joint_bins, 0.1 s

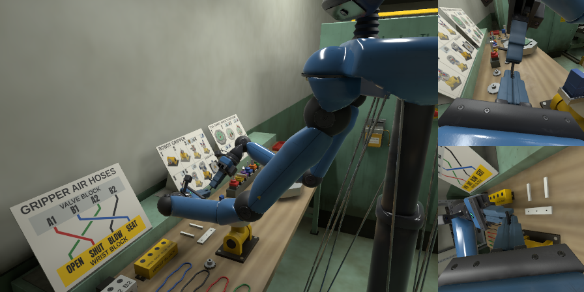R joints -9 13 105 38 -87 -159, 558 3 1018, 30 68 -67, 7 -72 -69, 4. L joints 5 28 57 78 -101 68, 571 42 992, -12 -98 -18, -95 16 -27, 5. Torso joints 733. Base. Camera -56 989 1542, 49 -82 -29, -86 -50 -3

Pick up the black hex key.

128 128 128 128 128 128 0 128 128 128 128 128 128 53 128 128 128 128
